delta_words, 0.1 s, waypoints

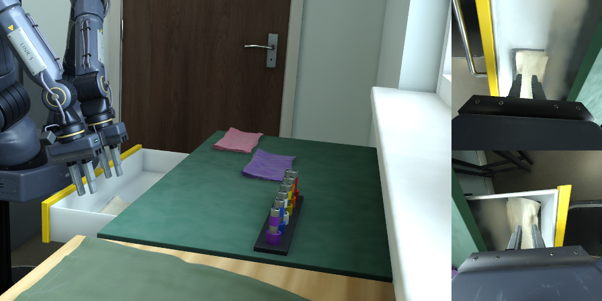R -297 441 1282, 29 95 -6, -93 30 21, 20. L -263 442 1430, 29 96 -7, 93 -29 -21, 20. Base. Camera 1206, 2 25 97, 100 -6 0

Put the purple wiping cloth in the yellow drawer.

R right 4 up 8 away 2 tipaway 0 L right 4 up 7 away 2 tipaway 0 B500501500
